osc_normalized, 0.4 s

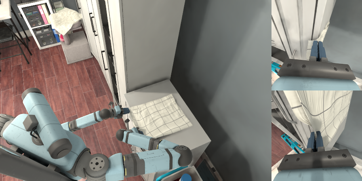R 425 -350 893, 57 -52 -64, 46 -45 77, 3. L 565 -181 886, 67 -67 -31, 22 -22 95, 2. Camera -128 -565 2162, 55 25 -79, 40 -92 -1

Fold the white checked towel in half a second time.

[0.010, 0.011, 0.002, -0.001, -0.008, 0.013, 0.76, 0.000, 0.000, 0.000, 0.000, 0.000, 0.000, 0.99]
